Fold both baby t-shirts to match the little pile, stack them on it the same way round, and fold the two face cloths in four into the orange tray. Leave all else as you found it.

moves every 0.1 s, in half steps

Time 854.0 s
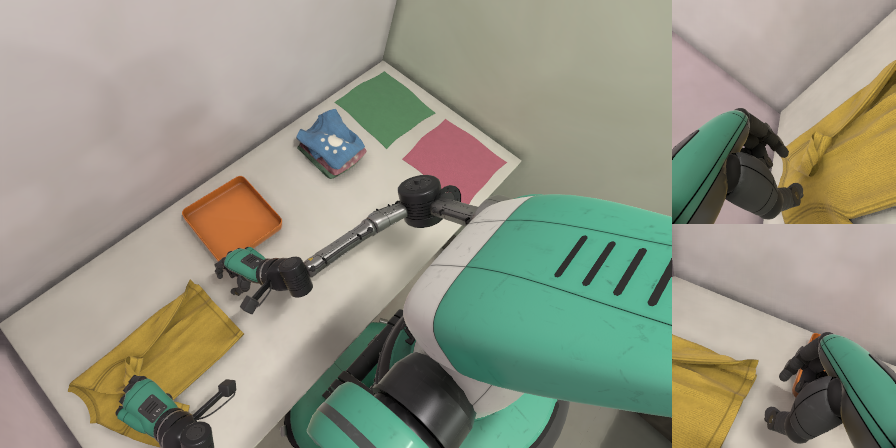C562 R454722324460591487430479568020t515523624i515571625m506543574r490541566l479539560e562684363 L419725267458590511572541443020t515478624i515429626m507457575r490460566l479461560e466633187

R487500504499500499500
R479500507496500499500
R475500509494500497500
R472502512493500496500
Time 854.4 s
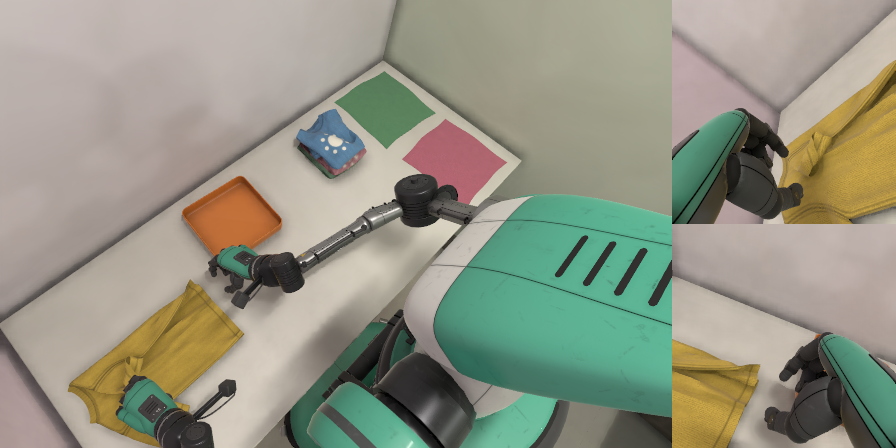C562 R450722326462591484430483569020t515523624i515571625m506543574r490541566l479539560e559682363 L419725267458590511572541443020t515478624i515429626m507457575r490460566l479461560e466633187

R469504512493500496500
R469504512493500496500
R469506512493500496500
R470508510493500496500
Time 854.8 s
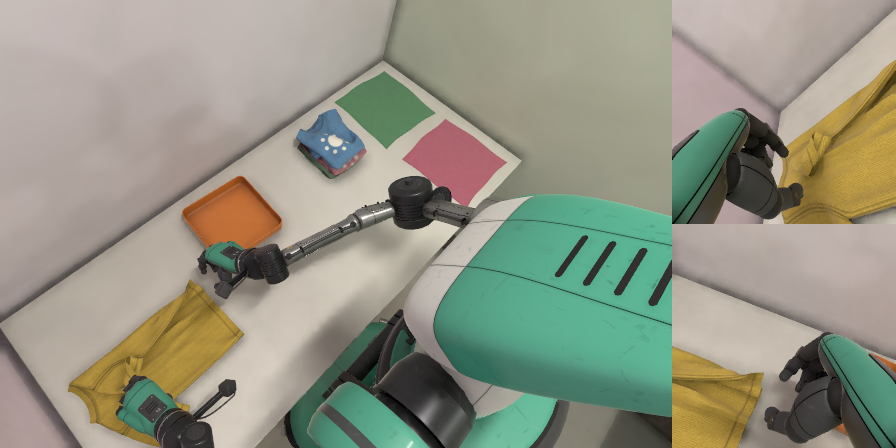C562 R443724328465591479429489570020t515523624i515571625m506543574r490541566l479539560e555681361 L419725267458590511572541443020t515478624i515429626m507457575r490460566l479461560e466633187

R470508510494500497500
R469508509494500497500
R469510509493500496500
R470510507493500496500e474486486
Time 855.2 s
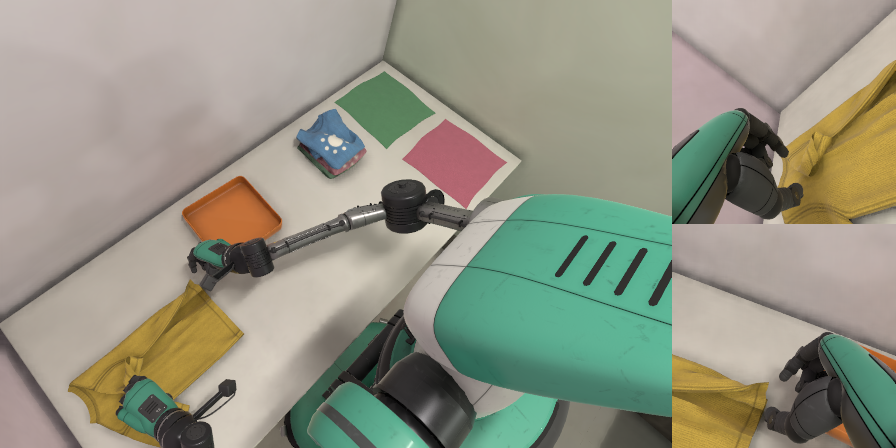C562 R437726329468591475429494570020t515523624i515571625m506543574r490541566l479539560e551680357 L419725267458590511572541443020t515478624i515429626m507457575r490460566l479461560e466633187

R472510509493500496500
R470512507491500494500
R469514506489500492500e467478479
R468516508489500492500e462468479
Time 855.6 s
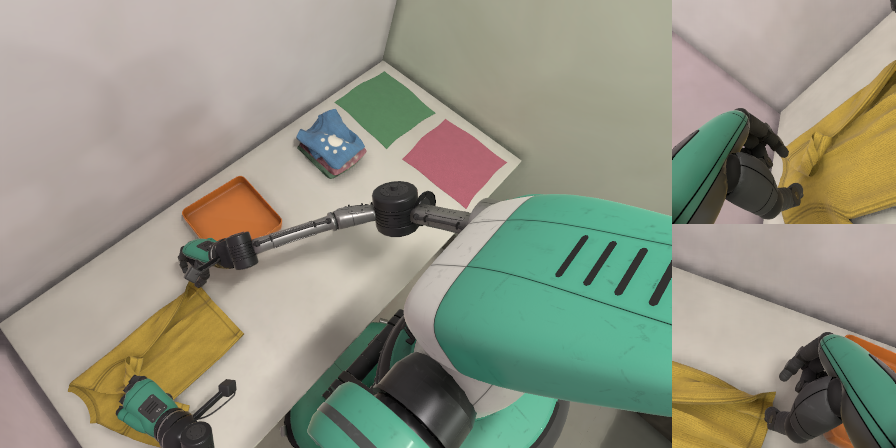C562 R431729330473591469428503570020t515523624i515571625m506543574r490541566l479539560e545676353 L419725267458590511572541443020t515478624i515429626m507457575r490460566l479461560e466633187

R468516508489500492500e461464476
R473520505489500492500e463472469
R479522505489502492500e468480466
R487526502493502493500e474486469
